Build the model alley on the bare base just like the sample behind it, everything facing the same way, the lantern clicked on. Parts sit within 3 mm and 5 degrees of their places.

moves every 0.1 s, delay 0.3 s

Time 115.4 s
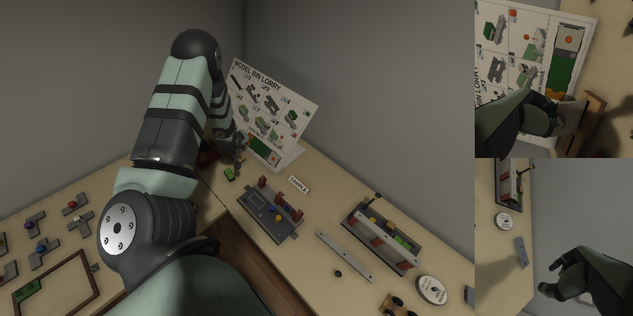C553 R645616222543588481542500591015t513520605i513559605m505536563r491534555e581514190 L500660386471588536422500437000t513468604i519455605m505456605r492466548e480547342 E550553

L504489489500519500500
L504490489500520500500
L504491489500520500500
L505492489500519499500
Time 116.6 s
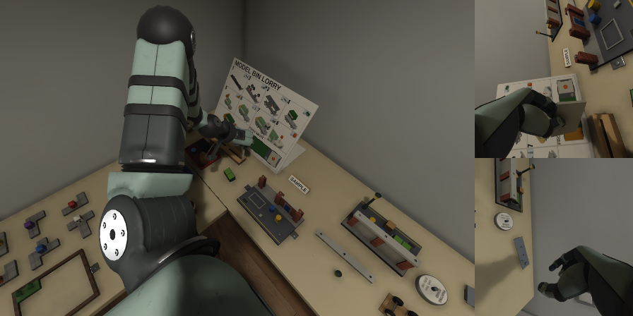C553 R645616222543588481542500591015t513520605i513559605m505536563r491534555e581514190 L508647374509588547402501518000t513468604i519455605m505456605r492465547e471540340 E550553

L505496490500519500500
L505496490500520500500
L505496490500520500500
L505496489500520500500
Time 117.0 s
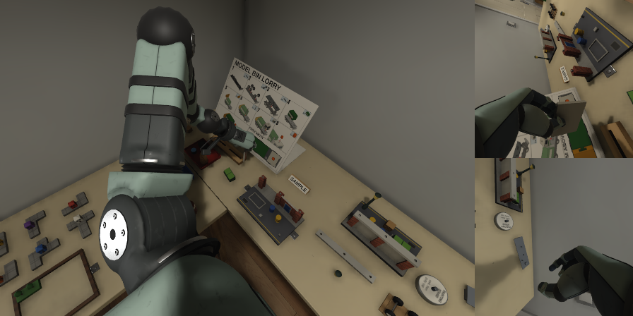C553 R645616222543588481542500591015t513520605i513559605m505536563r491534555e581514190 L510646370521588543409502541000t513468604i519455605m505456605r492465547e472541341 E550553

L505496489500519500500
L505497490500519500500
L505497490500519500500
L505497490500520499500
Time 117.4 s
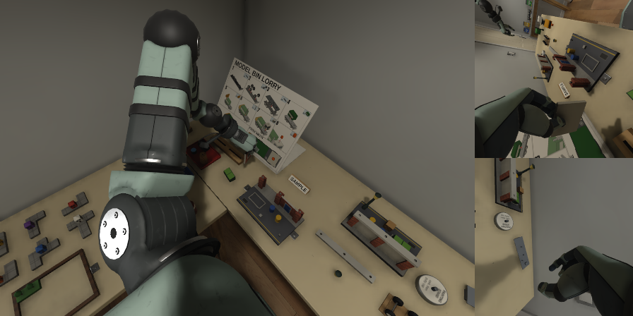C553 R645616222543588481542500591015t513520605i513559605m505536563r491534555e581514190 L513645366533587536424502565000t513468604i519455605m505456605r492465547e474542341 E550553

L505497490500520499500
L505497490500520500500
L506497490500519500500
L506498490500519500500
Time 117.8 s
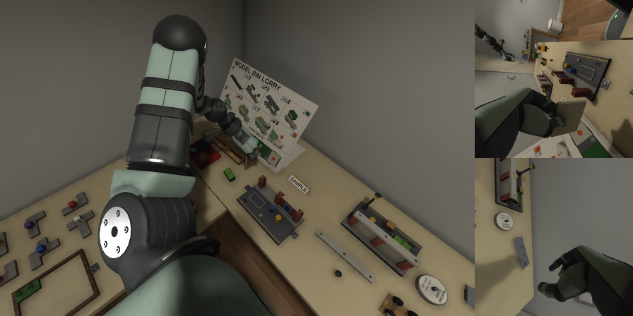C553 R645616222543588481542500591015t513520605i513559605m505536563r491534555e581514190 L516644361543587524448502585000t513468604i519455605m505456605r492465547e477545342 E550553

L506498490500519500500
L506498490500520500500
L506498490499520500500
L506498490499520500500
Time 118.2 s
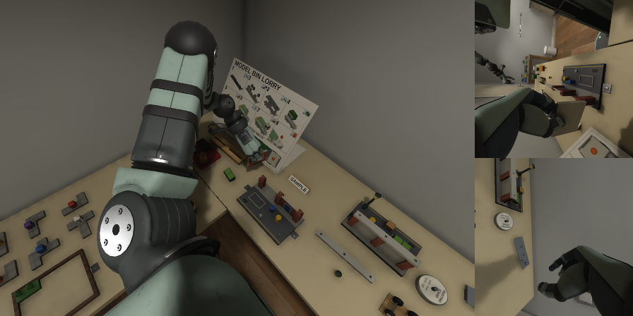C553 R645616222543588481542500591015t513520605i513559605m505536563r491534555e581514190 L518643357548587512473502596000t513468604i519455605m505456605r492465547e481547342 E550553

L505498490500519500500
L506498490500519499500
L506499490500519499500
L506499490500520500500
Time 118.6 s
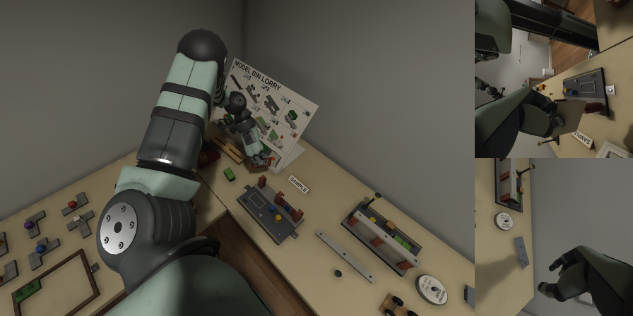C553 R645616222543588481542500591015t513520605i513559605m505536563r491534555e581514190 L521642353549587497502502600000t513468604i519455605m505456605r492465547e486550342 E550553

L506499490500520500500
L506500490500519500500
L506500490500519500500e510507499
L506500490500520500500e509505498
